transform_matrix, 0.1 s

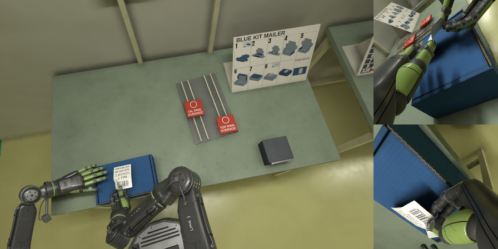R 427 21 935, 98 6 -18, -18 -1 -98, 0, tips 16 47 123, 21 62 124, 4 54 125, -13 55 122, -28 57 109. L 490 160 889, 5 -28 -96, -11 95 -28, 29, tips 56 -104 74, 26 -143 97, 4 -153 102, -17 -145 98, -40 -123 85. Base. Camera 275 -224 1945, 32 -9 -94, -28 -96 0
right matrix: 0.065 -0.179 0.982 0.427 -0.998 -0.008 0.064 0.021 -0.003 -0.984 -0.179 0.935; gripper: 0.000; thumb: 0.016 0.047 0.123; index: 0.021 0.062 0.124; middle: 0.004 0.054 0.125; ring: -0.013 0.055 0.122; little: -0.028 0.057 0.109
left matrix: -0.993 -0.113 0.047 0.490 -0.121 0.952 -0.281 0.160 -0.013 -0.285 -0.958 0.889; gripper: 0.029; thumb: 0.056 -0.104 0.074; index: 0.026 -0.143 0.097; middle: 0.004 -0.153 0.102; ring: -0.017 -0.145 0.098; little: -0.040 -0.123 0.085
base: 0.000 0.000 0.000

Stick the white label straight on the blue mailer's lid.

right matrix: 0.065 -0.180 0.982 0.429 -0.998 -0.006 0.065 0.021 -0.006 -0.984 -0.180 0.935; thumb: 0.016 0.048 0.122; middle: 0.004 0.053 0.124
left matrix: -0.993 -0.112 0.047 0.490 -0.121 0.952 -0.282 0.160 -0.013 -0.285 -0.958 0.889; thumb: 0.056 -0.105 0.074; index: 0.027 -0.143 0.097; ring: -0.018 -0.145 0.098; little: -0.041 -0.124 0.084
